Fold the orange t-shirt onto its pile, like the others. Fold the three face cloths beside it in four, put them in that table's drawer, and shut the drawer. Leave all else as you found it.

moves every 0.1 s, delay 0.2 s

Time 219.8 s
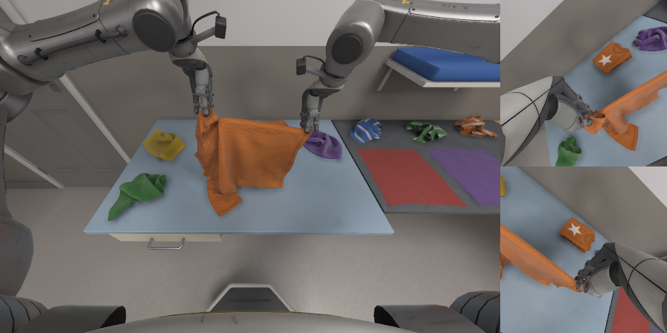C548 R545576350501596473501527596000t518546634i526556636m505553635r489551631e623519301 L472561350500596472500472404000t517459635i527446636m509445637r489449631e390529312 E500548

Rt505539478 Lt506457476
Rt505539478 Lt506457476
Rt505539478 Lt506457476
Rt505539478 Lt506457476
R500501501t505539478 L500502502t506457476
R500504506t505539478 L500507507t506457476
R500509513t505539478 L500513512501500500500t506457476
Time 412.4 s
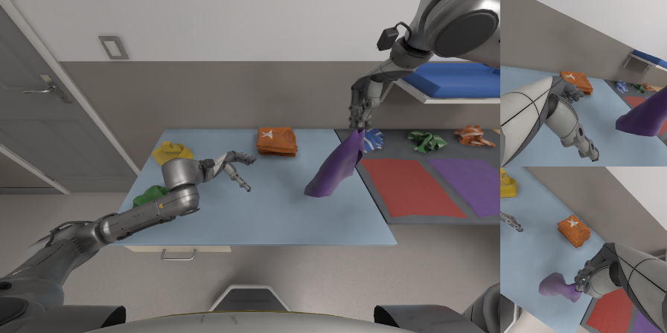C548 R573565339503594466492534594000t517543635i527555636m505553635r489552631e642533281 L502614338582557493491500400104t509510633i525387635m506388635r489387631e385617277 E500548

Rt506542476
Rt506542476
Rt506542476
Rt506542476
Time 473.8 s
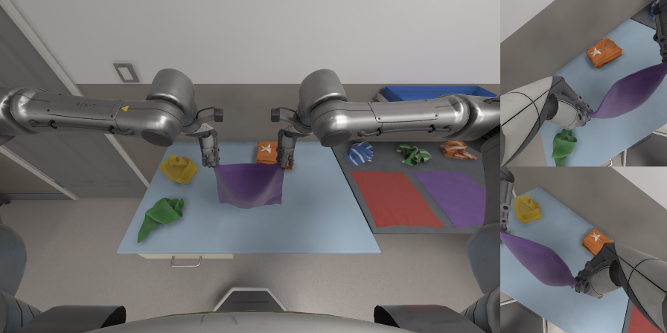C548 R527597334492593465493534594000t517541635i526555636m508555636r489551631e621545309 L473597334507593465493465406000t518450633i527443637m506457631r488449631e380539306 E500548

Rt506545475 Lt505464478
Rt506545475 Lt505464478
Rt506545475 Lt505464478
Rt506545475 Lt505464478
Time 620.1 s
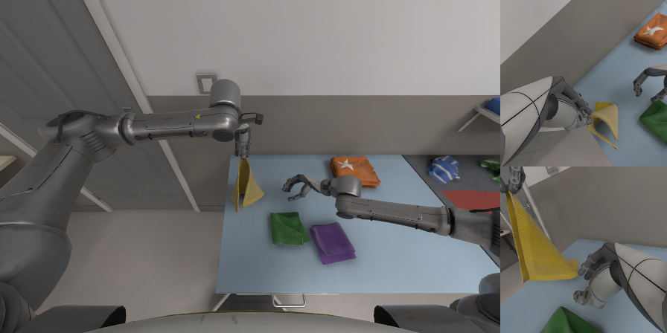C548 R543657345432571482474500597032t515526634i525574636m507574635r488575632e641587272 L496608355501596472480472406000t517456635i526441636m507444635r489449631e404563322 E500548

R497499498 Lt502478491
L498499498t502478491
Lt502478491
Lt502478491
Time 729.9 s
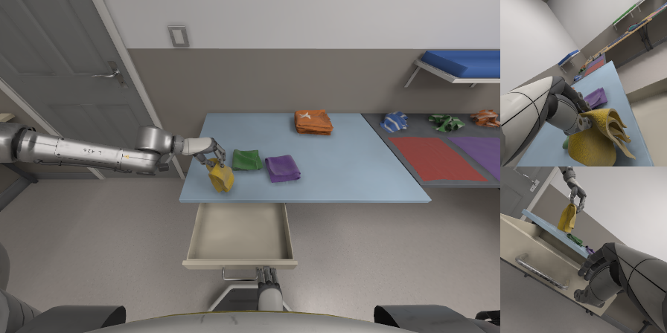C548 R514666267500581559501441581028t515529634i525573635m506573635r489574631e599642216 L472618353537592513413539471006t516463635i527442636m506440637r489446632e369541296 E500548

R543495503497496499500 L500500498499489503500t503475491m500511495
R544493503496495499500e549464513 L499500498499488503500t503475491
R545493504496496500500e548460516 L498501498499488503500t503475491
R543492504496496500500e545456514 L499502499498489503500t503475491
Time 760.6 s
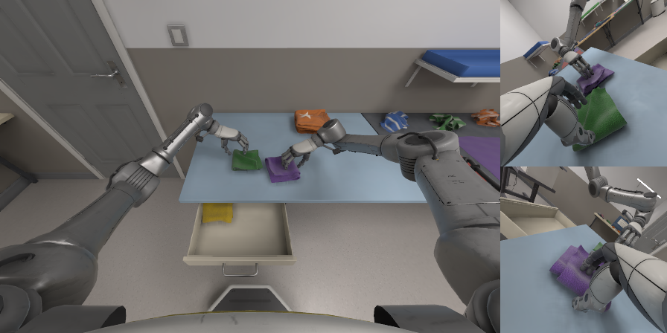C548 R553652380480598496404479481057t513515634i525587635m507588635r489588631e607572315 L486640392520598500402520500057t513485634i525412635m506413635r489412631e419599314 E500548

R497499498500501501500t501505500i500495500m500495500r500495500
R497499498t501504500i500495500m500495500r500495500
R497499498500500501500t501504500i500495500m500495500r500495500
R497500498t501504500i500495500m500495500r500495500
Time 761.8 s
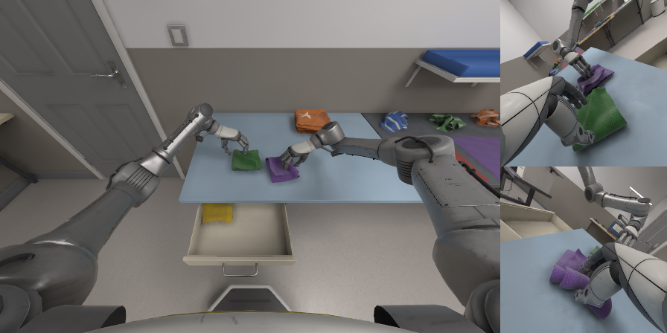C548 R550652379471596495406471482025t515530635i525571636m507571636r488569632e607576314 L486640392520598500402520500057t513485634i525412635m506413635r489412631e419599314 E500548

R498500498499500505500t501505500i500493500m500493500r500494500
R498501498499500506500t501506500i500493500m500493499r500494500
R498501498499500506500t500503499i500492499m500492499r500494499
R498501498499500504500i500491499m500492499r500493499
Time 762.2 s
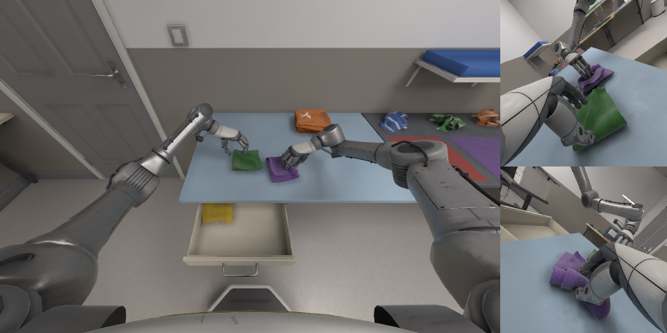C548 R549652379463593493409463483018t515532635i525565637m507566637r488563632e606580314 L486640392520598500402520500057t513485634i525412635m506413635r489412631e419599314 E500548

R498501498i499491499m500492499r500493499
Ri499491499m500497498
Rt501508499i499494498m499495498r500493499
Rt502516496i498491496m499493497
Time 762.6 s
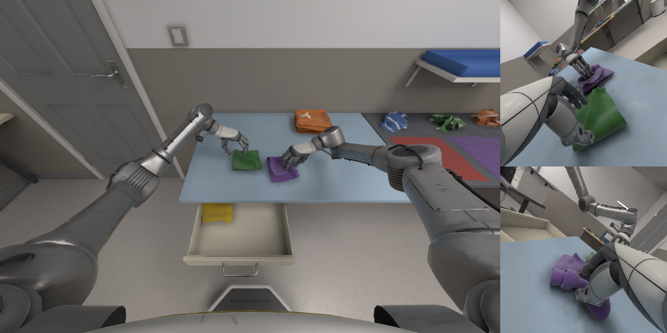C548 R548651379460591493410459483015t515530635i526560637m507562637r488558632e605581314 L486640392520598500402520500057t513485634i525412635m506413635r489412631e419599314 E500548

R499500498t503523493i497488494m499491496
Rt503526492i497488494m500491496r500496499
R500499498t503525492
R500499498t502523493
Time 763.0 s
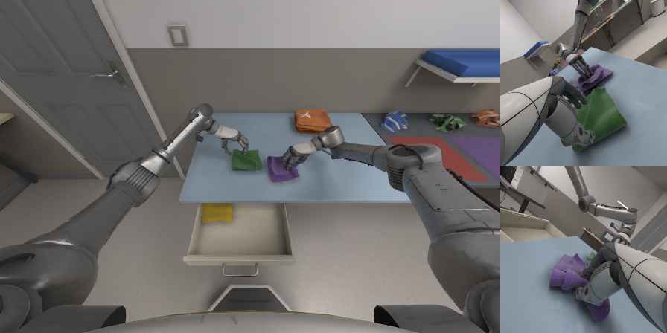C548 R548651379460591493410459483008t516533634i525557636m506558635r488555632e605581314 L486640392520598500402520500057t513485634i525412635m506413635r489412631e419599314 E500548

R499498498t502523493i498487495
R499499498t502522493
Rt502523493
Rt502523493i497486495
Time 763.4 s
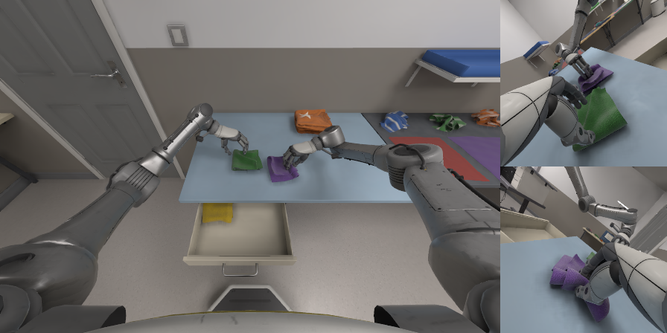C548 R548651379460591493410459483007t516534634i525557636m507559636r488555633e605581314 L486640392520598500402520500057t513485634i525412635m506413635r489412631e419599314 E500548

Rt502523493
R499498498t503523492
R498494498t503524492m499491497
R497488497500500501500t503524492
R496481497t503524492
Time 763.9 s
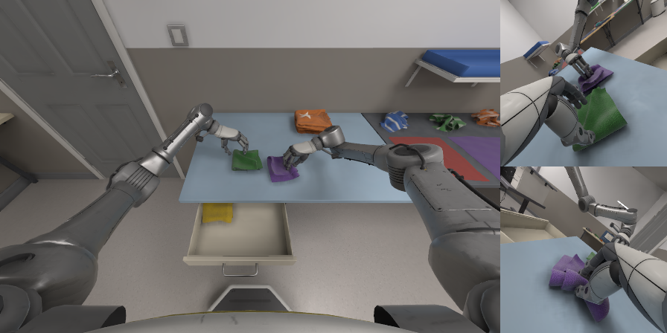C548 R548651379460591492410459483007t516534635i526556636m507559636r488555633e606580314 L486640392520598500402520500057t513485634i525412635m506413635r489412631e419599314 E500548

R495475497500500501500t503525492i496486495m499491496
R495473498500500501500t503525492
R494474497t503525492e503485503
R494474497500500502500t503526492m500491496e503485503
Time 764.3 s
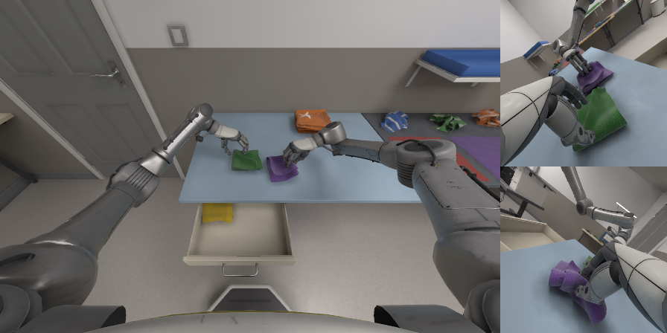C548 R546643378459591493411458483007t516534635i527555636m507558636r488555633e610574313 L486640392520598500402520500057t513485634i525412635m506413635r489412631e419599314 E500548

R494473496t503526492e504487501
R494474495t503526492m499490496e504489501
R495474495499500501500t503526491i495486494e503488500
R495475494t503526491
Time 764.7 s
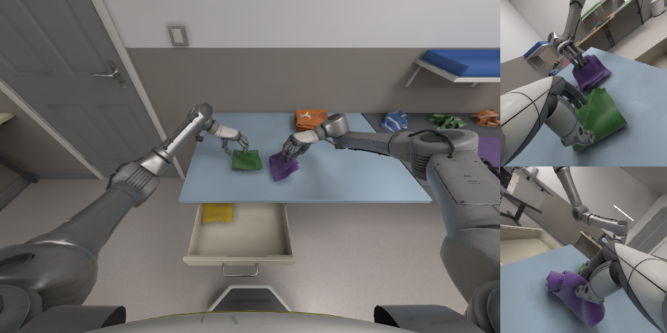C548 R544633377458590492411457483006t516534635i527555636m507558637r488555633e612569313 L486640392520598500402520500057t513485634i525412635m506413635r489412631e419599314 E500548

R495474494500501501500t503527491
R495480493t503527491i496485494
R497485495t503526491
R498491497t503526491
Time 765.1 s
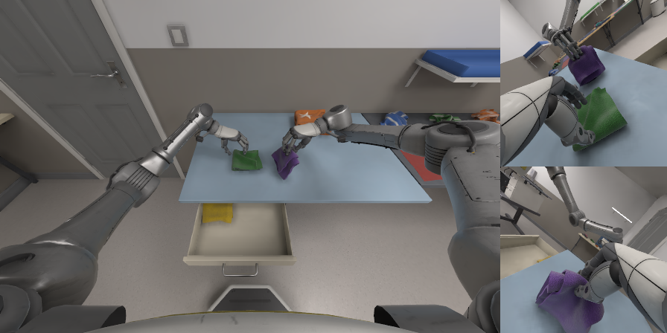C548 R542623375457590492412456484006t516534635i526556636m506557637r488554633e616562311 L486640392520598500402520500057t513485634i525412635m506413635r489412631e419599314 E500548

Rt503527491
Rt503527491
Rt503527491m500490495
R499499498t503527491
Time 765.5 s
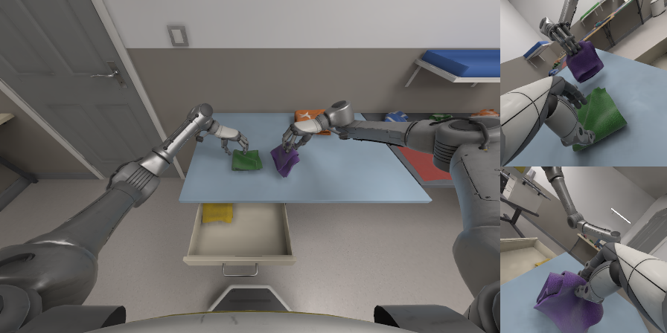C548 R542619374457590492412456484006t516534635i526555636m506557637r488554633e618560310 L486640392520598500402520500057t513485634i525412635m506413635r489412631e419599314 E500548

Rt503527491
Rt503527491
Rt503527491
Rt503527491
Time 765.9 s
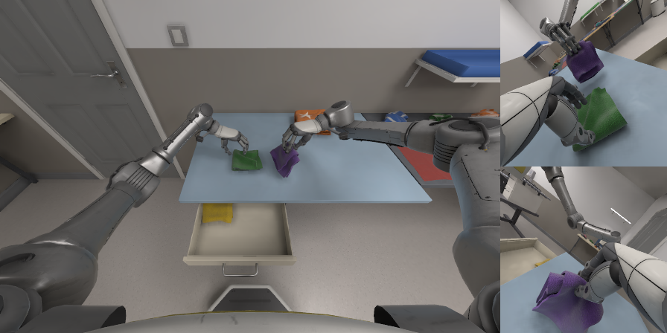C548 R542619374456590492412456484006t516534635i526555636m507557637r488555633e618560310 L486640392520598500402520500057t513485634i525412635m506413635r489412631e419599314 E500548

Rt503527491
Rt503527491
Rt503527491
Rt503527491
Rt503527491
Rt503527491
Rt503527491
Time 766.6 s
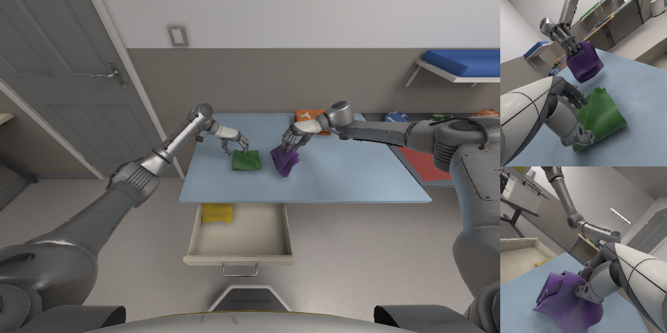C548 R542619374457590492412456484006t516534635i526555636m507557637r488555633e618560310 L486640392520598500402520500057t513485634i525412635m506413635r489412631e419599314 E500548

Rt503527491
Rt503527491
Rt503527491
R497498494500501500500t503527491
R493497487t503527491
R489496477500502500500t503527491
R484496469500503500500t503527491
R481496464500503500500t503527491
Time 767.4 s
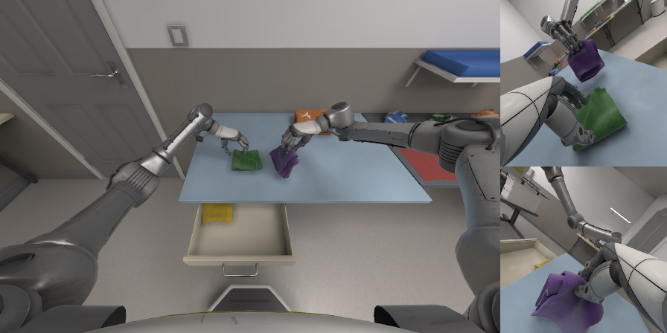C548 R540619371457590493411456485006t516534635i526555636m507557637r488555633e619559309 L486640392520598500402520500057t513485634i525412635m506413635r489412631e419599314 E500548

R480497463500503500500t503527491
R479498464500503500500t503527491
R479499464500503501500t503527491
R478499464500503501500t503527491
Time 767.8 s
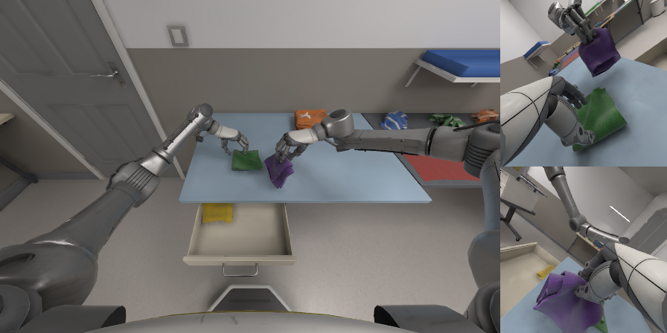C548 R532618357457590495410457490006t516533635i526554636m507557637r488554633e627557303 L486640392520598500402520500057t513485634i525412635m506413635r489412631e419599314 E500548

R477500465499503500500t503527491
R476502465499502500500t503527491
R475503466500502501500t503527491
R475503466500503501500t503527491
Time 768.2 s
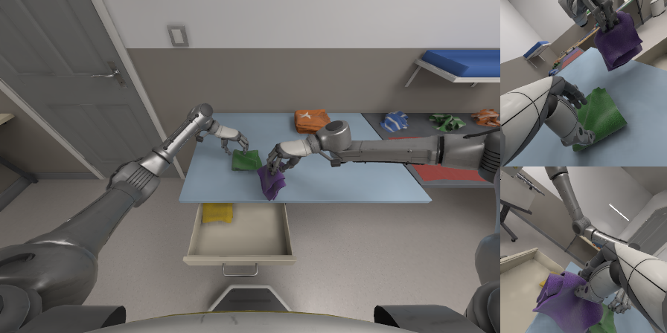C548 R522618342457590497410457494006t516533635i526554636m507557637r488554633e631557299 L486640392520598500402520500057t513485634i525412635m506413635r489412631e419599314 E500548

R475503467500503500500t503527491
R476505467500503500500t503527491
R476507468500502501500t503527491
R477512469500502502500t503527491
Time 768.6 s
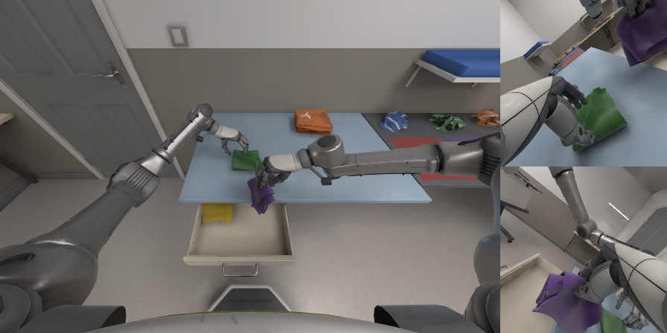C548 R512620329457590499410457497006t516533635i526554636m507557637r488554633e631558299 L486640392520598500402520500057t513485634i525412635m506413635r489412631e419599314 E500548

R477519469500501502500t503527491
R480524473500501503500t503527491
R483527480500501503500t503527491
R488530487500501505500t503527491
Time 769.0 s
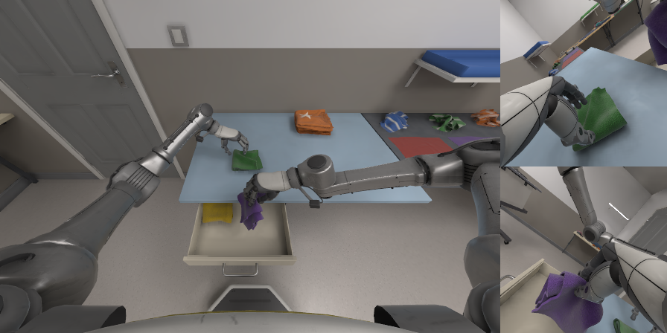C548 R501628315454589500411454500006t516533635i526554636m507557637r488554633e627569301 L486640392520598500402520500057t513485634i525412635m506413635r489412631e420599314 E500548

R492535492500500507500t503527491
R496535496500500507500t503527491
R498529497500501505500t503527491
R499519498500501504500t503527491
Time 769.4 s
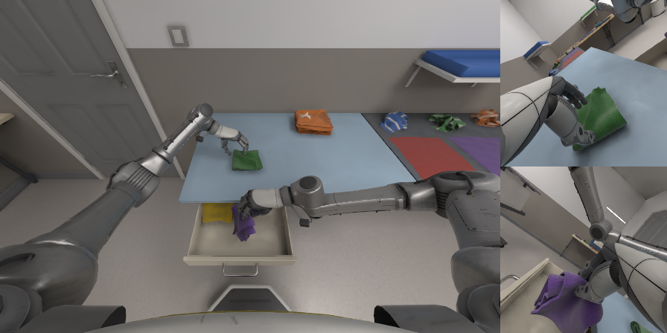C548 R498641311448585500415448500006t516534635i526554636m507557637r488554633e626585296 L486640392520598500402520500057t513485634i525412635m506413635r489412631e419599314 E500548

R500508499t503527491
Rt503527491
Rt503527491
Rt503527491
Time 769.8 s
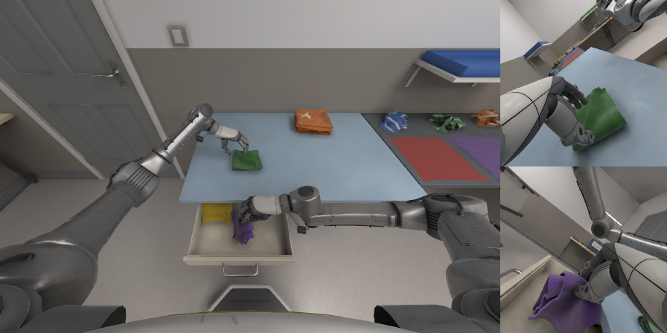C548 R497647311444583500417444501006t516534635i526554636m507557637r488554633e625598288 L486640392520598500402520500057t513485634i525412635m506413635r489412631e419599314 E500548

Rt503527491
Rt503527491
Rt503527491
R499500499t503527491
R499503499t503527491
R500507499500500501500t503527491
R500511499500500503500t503527491
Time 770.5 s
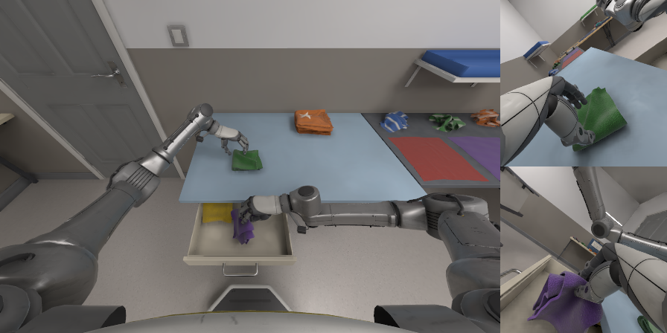C548 R497648311444583500417444501006t516534635i526554636m507557637r488554633e625598288 L486640392520598500402520500057t513485634i525412635m506413635r489412631e419599314 E500548

R501514499501500503500t503527491
R501513498501500503500t503527491
R502510499t503527491
R506507499t503527491
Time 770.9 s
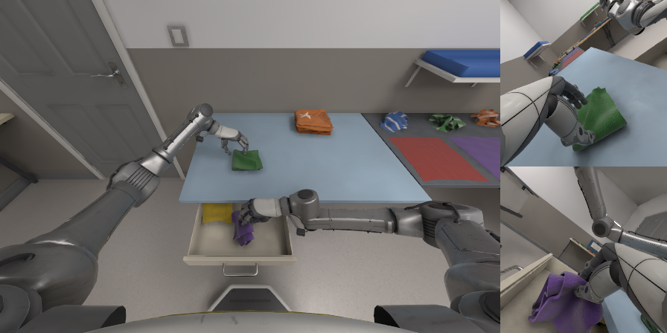C548 R497652311442581500419442500006t516534635i526554636m507557637r488554633e624603284 L486640392520598500402520500057t513485634i525412635m506413635r489412631e419599314 E500548

R511506500t503527491
R516506499500500499500t503527491
R518505499t503527491
R517504499500500499500t503527491
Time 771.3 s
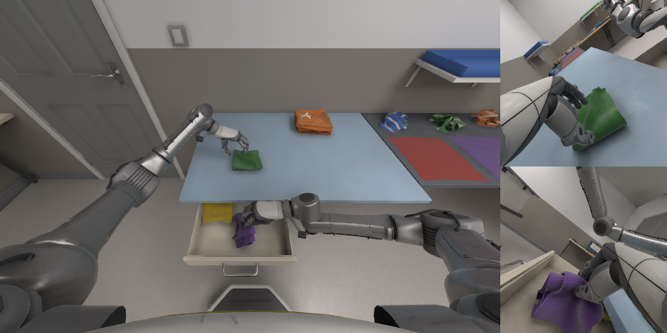C548 R501656311441580500420441500006t516534635i526555636m507557637r488554633e626606279 L486640392520598500402520500057t513485634i525412635m506413635r489412631e420599314 E500548

R516504499500500498500t503527491
R515505499500500496500t503527491
R514505499500500493500t503527491
R513505500500500492500t503527491
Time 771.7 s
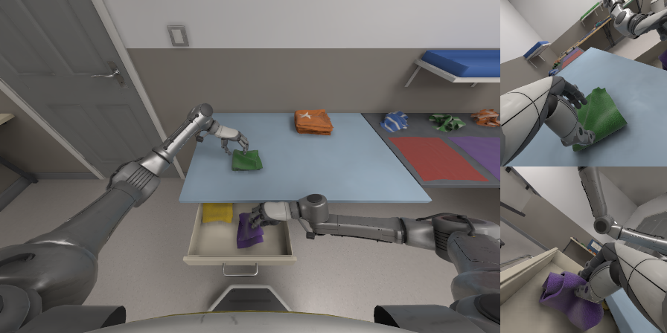C548 R507658311442582500418442500006t516534635i526554636m507557637r488554633e629604277 L486640392520598500402520500057t513485634i525412635m506413635r489412631e419599314 E500548

R513505500500500491500t503527491
R512505499499500491500t503527491
R512505499500500491500t503527491
R510505499500499490500t503528491
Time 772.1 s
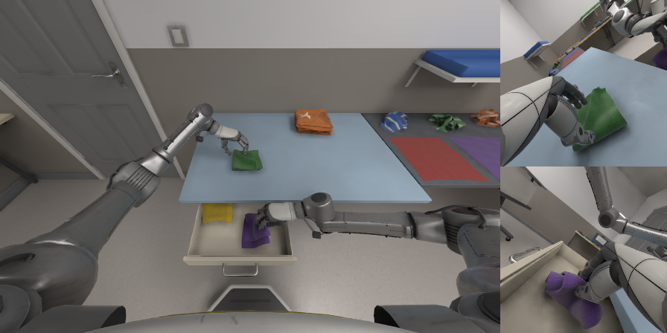C548 R514661311453588500412453500006t516533636i526554636m507557637r488554632e632595282 L486640392520598500402520500057t513485634i525412635m506413635r489412631e419599314 E500548

R509506499500500489500t503528491
R507506499500500489500t503528491
R507506499500500489500t503528491
R506506499500500488500t503528491
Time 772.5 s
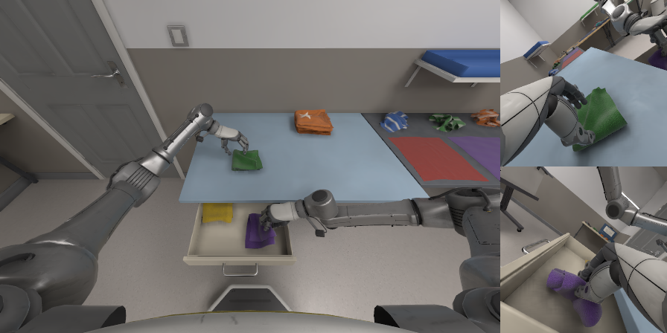C548 R519664311466594500406466500006t515533636i526554636m507556637r488554632e631585290 L486640392520598500402520500057t513485634i525412635m506413635r489412631e419599314 E500548

R505506499500500488500t503528491
R503505500500500490500t503528491
R502504500500500493500t504529491
R501502499500500496500t504529491
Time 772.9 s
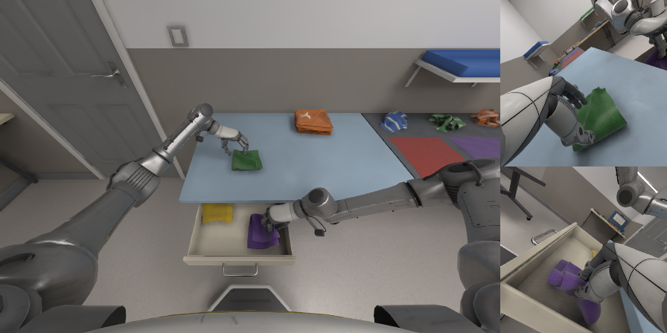C548 R522668311481598501402481500006t515533636i526553635m507556636r488553632e625573301 L486640392520598500402520500057t513485634i525412635m506413635r489412631e419599314 E500548

Rt504529491m499491496
Rt504529490m499490496
Rt504529490
R500499500500500499500t504529490
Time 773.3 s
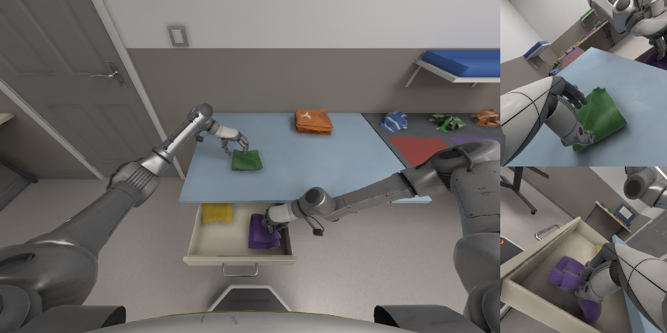C548 R523669311486599500401486500006t515533636i526553635m507556636r488553632e623571304 L486640392520598500402520500057t513485634i525412635m506413635r489412631e419599314 E500548

R500500500500500498500t504529490
R499502499500500497500t504529490
R499504499500499496500t504529490
R500504499500500494500t504529490
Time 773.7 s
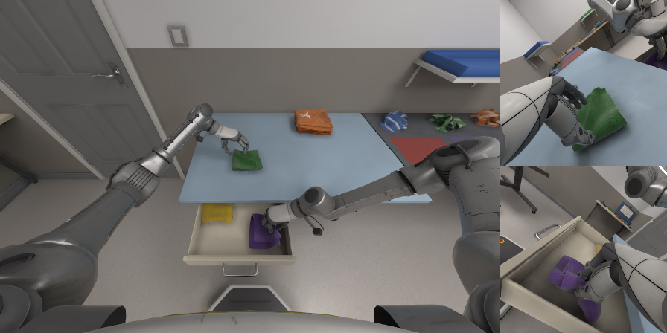C548 R523669311488599500401488500006t515533636i526553635m507555637r488553632e621569306 L486640392520598500402520500057t513485634i525412635m506413635r489412631e419599314 E500548

R499505499500500494500t504529490
R499505499500500494500t504530490
R500504500500500494500t504530490
R500502500500500495500t504530490
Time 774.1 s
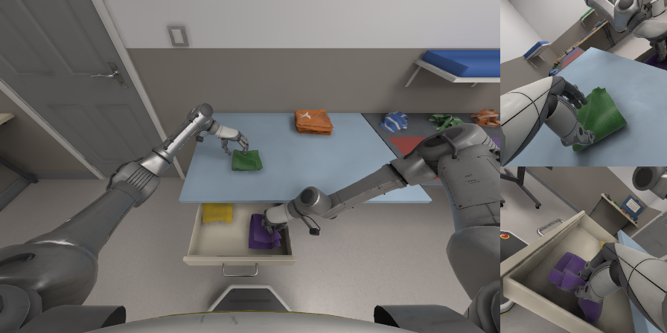C548 R524672311496600500400496500006t515532636i526553635m507555637r488553632e614565312 L486640392520598500402520500057t513485634i525412635m506413635r489412631e419599314 E500548

R500501499t504530490
R500500499t504530490
Rt504530490
Rt504530490
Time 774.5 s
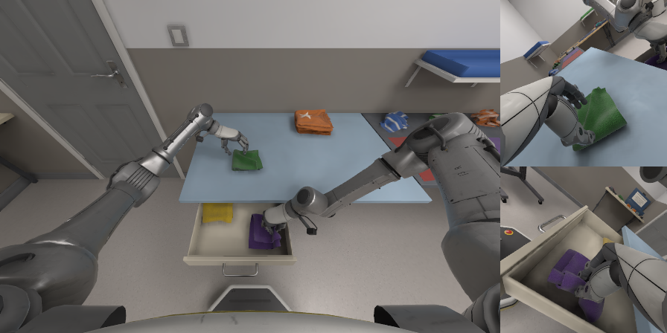C548 R524673311500600500400500500006t515532636i526553635m507555637r488553632e611562315 L486640392520598500402520500057t513485634i525412635m506413635r489412631e420599314 E500548

Rt504530490
Rt504530490
Rt503522492i498494497m500497497r500504500
Rt500505497i500512502m500513500r500516501
Rt498489498i501525501m500522499r500528501
Rt498485499i499524500m499525499r501521500
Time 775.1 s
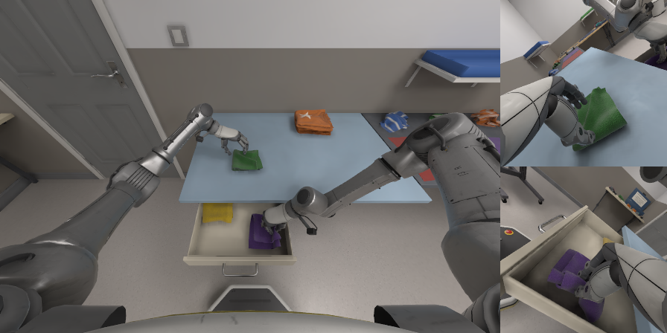C548 R524673311500600500400500500006t516533636i526554636m507556636r488555632e611562315 L486640392520598500402520500057t513485634i525412635m506413635r489412631e419599314 E500548

Rt497482499i498521498r501510498
Rt499492500i498510499r500507499
Rt500498500i499504499m500502500
hold
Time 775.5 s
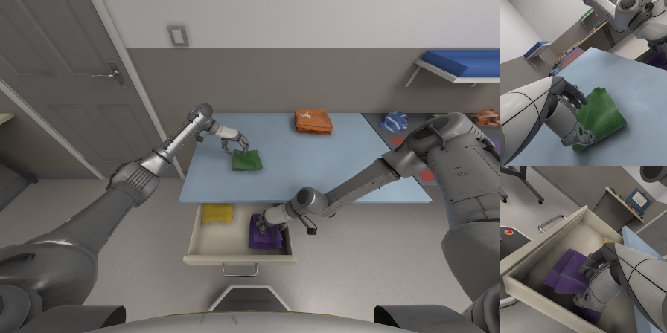C548 R524673311500600500400500500049t513518634i525583635m506583635r489579631e610562315 L486640392520598500402520500057t513485634i525412635m506413635r489412631e419599314 E500548

Ri500499500
Rt500501500
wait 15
R502497499 L499502499
R504494499 L499505499
R505490499500500501500 L500507498
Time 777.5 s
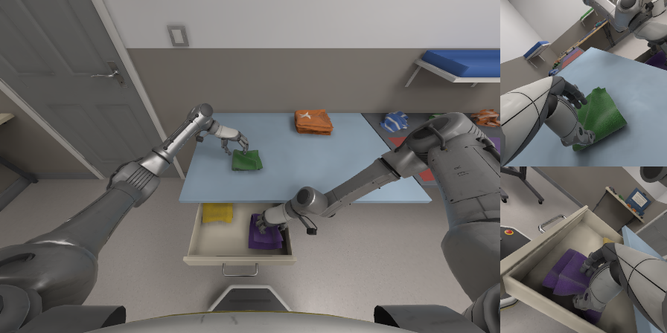C548 R524673311500600500400500500048t513519634i524583635m506583635r488583632e610562315 L486640392520598500402520500057t513485634i525412635m506413635r489412631e419599314 E500548

R504487499500500502500 L500508498501500499500
R502485498500500502500 L500508498
R501484499500500502500 L500507499
R501484500 L500506499
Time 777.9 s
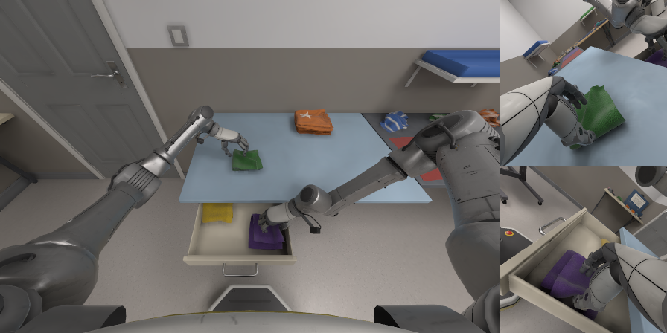C548 R526669311499600500400499500048t513519634i524583635m506583635r488583632e614560314 L486643392521598500402521500057t513485634i525412635m506413635r489412631e420600314 E500548

R502484499500501502500 L500505499
R503484499500502502500 L499504499
R503484498500502502500 L500504498
R504483499500502502500 L500504498
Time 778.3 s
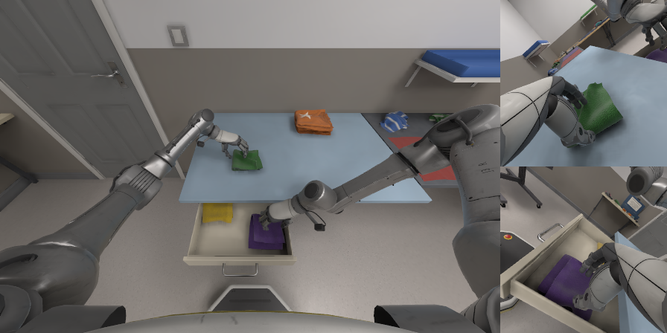C548 R526663311496600500400496501048t513519634i524583635m506583635r488583632e617556312 L486647392521598500402521500057t513485634i525412635m506413635r489412631e421601313 E500548

R504483498500502503500 L499504499
R505485499500502503500 L499503499
R505486498500503502500 L500503499
R505489498500503502500 L500503499
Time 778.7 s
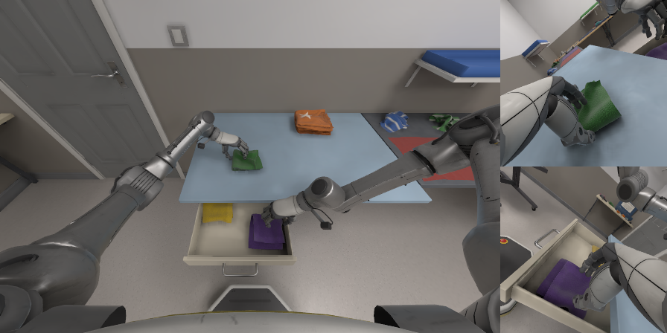C548 R528656311493600500400493504048t513519634i524583635m506583635r488583632e622552308 L486649392521598500402521500057t513485634i525412635m506413635r489412631e421602313 E500548

R506490498500504502500 L499502499
R508492498500505501500 L499502499
R509493498500506501500
R511493497500507501500 L500501498
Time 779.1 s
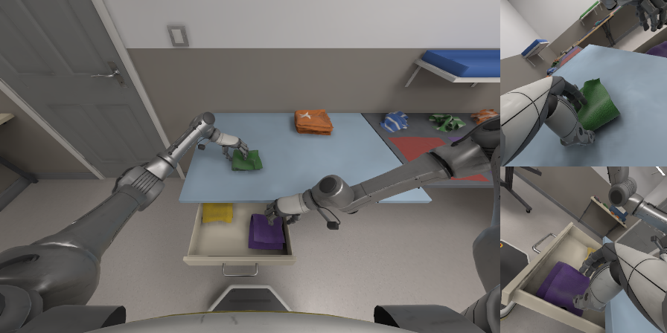C548 R531650310489599501401489509048t513519634i524583635m506583635r488583632e629550301 L486651392521598500402521500057t513485634i525412635m506413635r489412631e422602313 E500548

R513494497501508501500 L500502498
R515495496501508501500
R516497496500507501500 L499501499i500501500
R513497497500505501500
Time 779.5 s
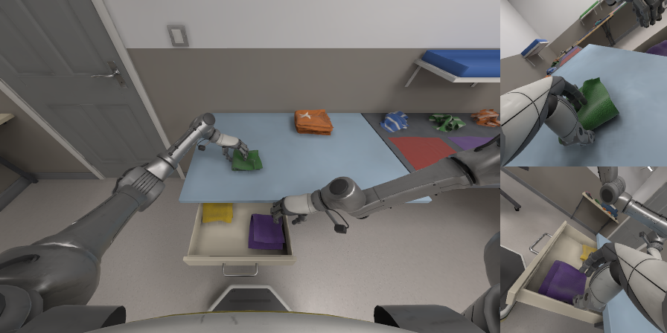C548 R535648310488599502402488518048t513519634i524583635m506583635r488583632e634549296 L486651392521598500402521500057t513485634i525412635m506412635r489412631e422603313 E500548

R509498498500504501500
R505499498
hold
Li499501501
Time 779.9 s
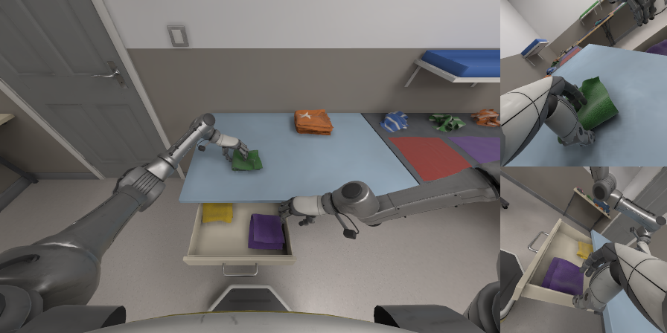C548 R541647309487599503405486527048t513519634i524583635m506583635r488583632e640550288 L485652392521598500402521500057t513486634i525412635m506412635r489412631e422603313 E500548

hold
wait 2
L501500499t501497500i500503499m500503500r500503500
L502500499t501495500i500505499m500505500r500505500
L502500499
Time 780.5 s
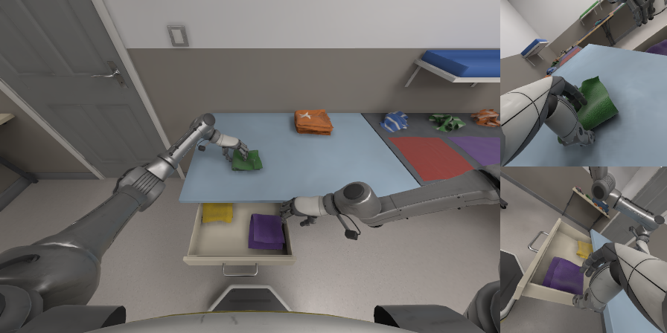C548 R541647309487599503405486527048t513519634i524583635m506583635r488583632e640550287 L486652392521598500402521500057t513486634i524412636m506412635r489412631e422603313 E500548

L502500499t501496500i500505500m500505500r500505500
L502499499t501496500i500505500m500505500r500505500
L502499499500500499500t501496500i500505500r500505500
L502500499500500498500t501496500i500505500m500505500r500505500
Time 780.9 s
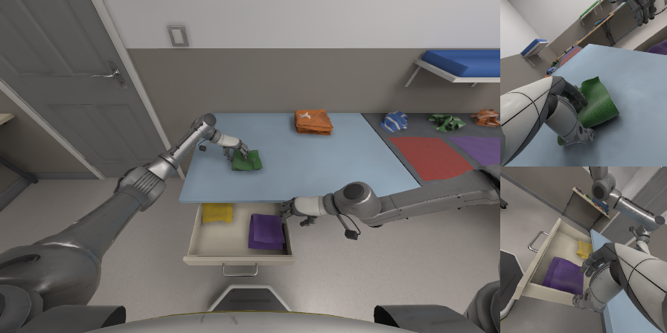C548 R541647309487599503405486527048t513519634i524583635m506583635r488583632e640550287 L487652392521598500402521500048t513481634i525417635m506417635r489417631e423603313 E500548

L502500499500500498500t501496500i500505500m500505500r500505500
L502500498500500498500t501496500i500505500r500505500
L502500499500500497500t501496500i500505500m500505500r500505500
L501500499500500497500t501496500i500505500m500505500r500505500
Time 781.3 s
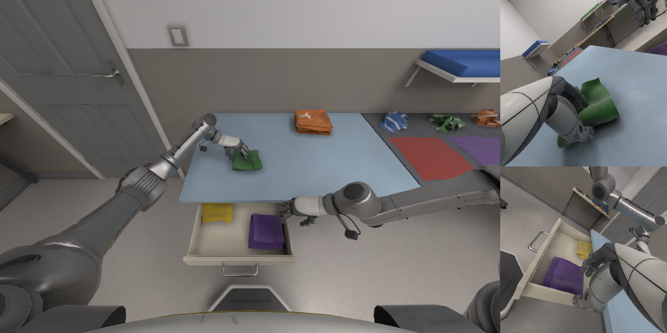C548 R541647309487599503405486527048t513519634i524583635m506583635r488583632e640550287 L488652392524597500403524500037t514476634i525423635m506424635r489424631e424603313 E500548

L501500499500500497500t501495500i500505500r500505500
L501500499500500496500t501495500i500506500m500505500r500505500
L501500499500500495500t501495500i500506500m500505500r500505500
L501500498500500494500t501495500i500506500m500505500r500505500
